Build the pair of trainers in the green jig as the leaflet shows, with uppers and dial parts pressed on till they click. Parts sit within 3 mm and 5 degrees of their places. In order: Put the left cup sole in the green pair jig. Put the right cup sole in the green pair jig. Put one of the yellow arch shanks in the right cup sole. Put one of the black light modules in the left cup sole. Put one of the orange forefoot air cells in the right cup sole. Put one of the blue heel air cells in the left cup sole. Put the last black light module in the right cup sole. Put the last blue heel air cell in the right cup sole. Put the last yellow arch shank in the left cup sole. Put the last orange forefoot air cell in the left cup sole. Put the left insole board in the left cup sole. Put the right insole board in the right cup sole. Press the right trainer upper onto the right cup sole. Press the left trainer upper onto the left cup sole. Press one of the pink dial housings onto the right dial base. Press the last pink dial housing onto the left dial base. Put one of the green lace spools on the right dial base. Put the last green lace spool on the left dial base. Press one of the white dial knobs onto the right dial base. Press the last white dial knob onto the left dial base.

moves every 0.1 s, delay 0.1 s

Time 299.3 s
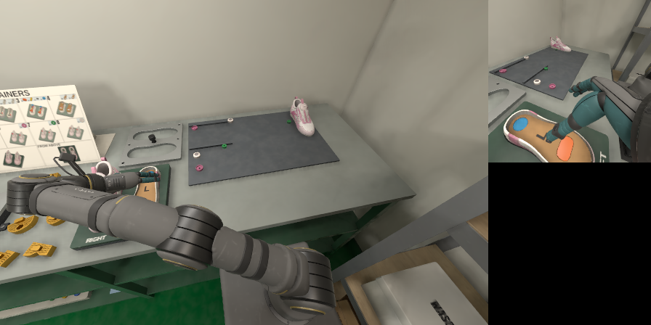C548 R426611328488580558598501520081t513491604i518587605m503588605e482579275 E488548

hold
hold
hold
R505499512
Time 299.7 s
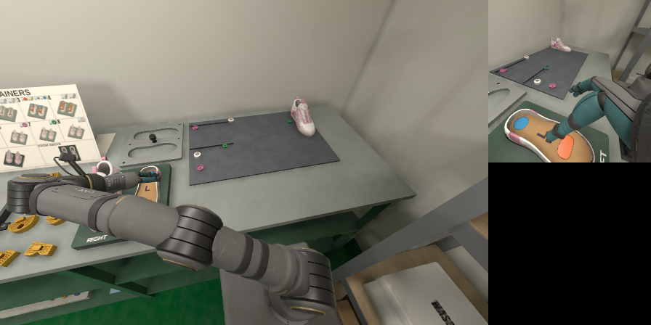C548 R426611328488580559598501520081t513491604i518587605m503588605e482579275 E488548

R509499525i500501500
R515499544
R520499558501500500500t500499500
R524499568
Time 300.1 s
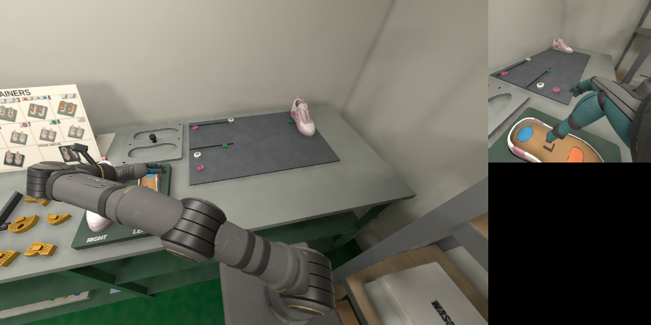C548 R430611341488580559598501519081t513491604i518587605m503588605e484578280 E488548

R528499570
R531499569
R535499567501499501500
R538499565502499501500
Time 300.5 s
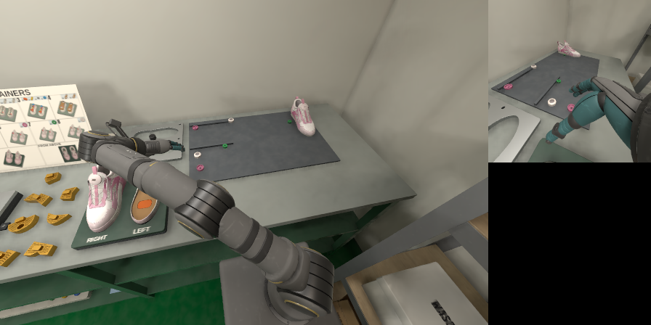C548 R440611366488580559598501519081t513491604i518587605m503588605e487579290 E488548

R541499563
R544499561502500500500
R547499559
R550499556
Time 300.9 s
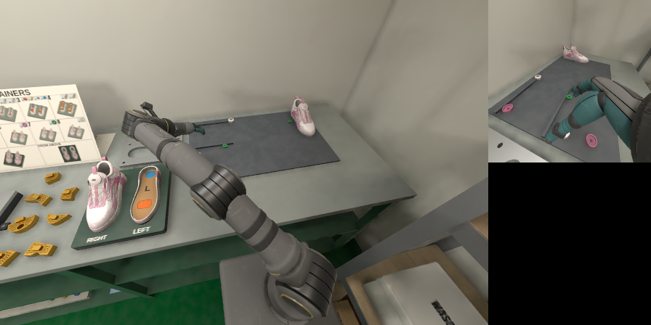C548 R453611386488579560598500520081t513491604i518587605m503588605e491579296 E488548

R552499554
R555499551501500500500
R558499548502500500500
R561498545
